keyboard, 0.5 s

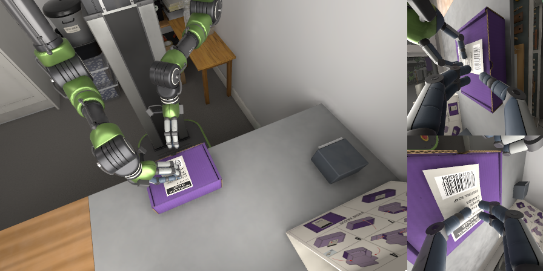R -152 649 281, 67 72 19, 69 -70 19, 13, tips 0 -16 146, 12 14 147, -12 14 146. L -156 619 389, 1 64 -77, -7 76 64, 14, tips 0 16 145, 12 -15 146, -12 -15 146. Base. Camera 753, -7 83 56, 100 8 0

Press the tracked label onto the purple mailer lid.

R> z19 thumb 0 -1 -1 L> d77 f20 s13 i4 e24 l3 z2 thumb 0 2 0 index 0 -2 1 middle 0 -2 0
